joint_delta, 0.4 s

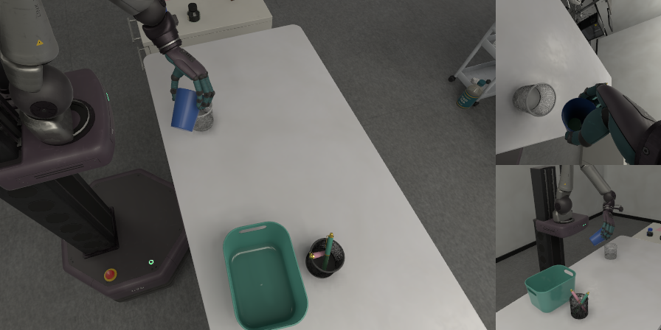R joints -2 16 27 130 119 -59 -89, 363 11 885, -31 -37 -88, 86 -50 -9, 61, tips 15 8 124, 21 83 125, 4 86 125, -12 82 121, -28 81 110. Torso joints 614. Camera 312 -598 1574, 17 47 -87, 95 -32 2

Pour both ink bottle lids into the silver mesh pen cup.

R465568496472468436490485t500523497i500487499m500493499r501496500
